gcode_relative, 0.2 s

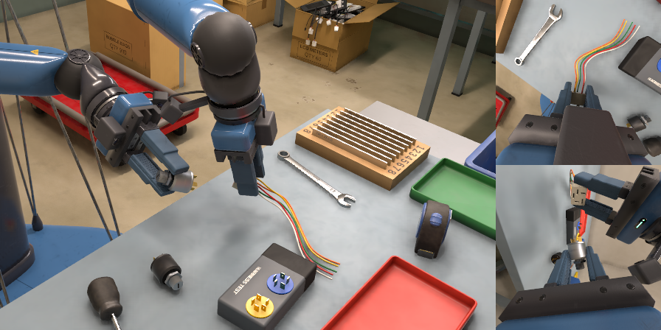R 478 -102 876, 92 -24 -31, 36 21 91, 31. L 558 -15 853, 13 21 -97, 26 -95 -17, 27. Camera 854 -620 1353, -37 73 -58, 87 49 7

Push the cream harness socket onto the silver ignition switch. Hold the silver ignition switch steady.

T1 G91 G1 X0.0 Y0.0 Z0.0 A0.0 B0.0 C0.0 S0.0
T2 G91 G1 X-5.3 Y-7.9 Z0.4 A2.7 B2.7 C7.3 S0.0
